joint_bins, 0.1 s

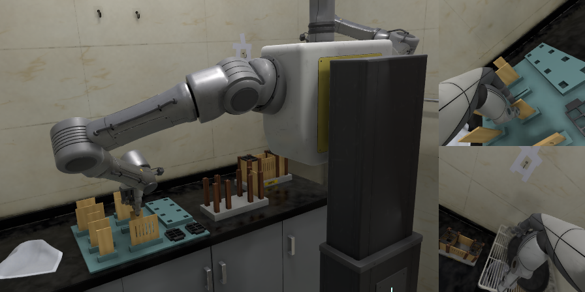R joints 58 88 -34 86 -99 76 -158, 634 -479 533, 0 0 -100, 99 -14 0, 104, tips 9 -10 133, 25 112 135, 7 113 135, -11 113 131. L joints 33 71 -72 110 17 -44 80, 577 367 116, 0 0 -100, -100 1 0, 0, tips 17 -39 134, 17 -63 135, 7 -47 80, -11 -43 71. Torso joints 797. Base. Camera -608 692 647, 84 -48 -25, -51 -86 -5

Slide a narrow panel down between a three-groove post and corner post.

128 128 128 128 128 128 128 255 128 128 128 128 128 128 128 128 128 128 128 128 128 128 128 128 128 128 128 0 128 126 128 128 129 128 128 128 128 128 128 128 128 128 128 128
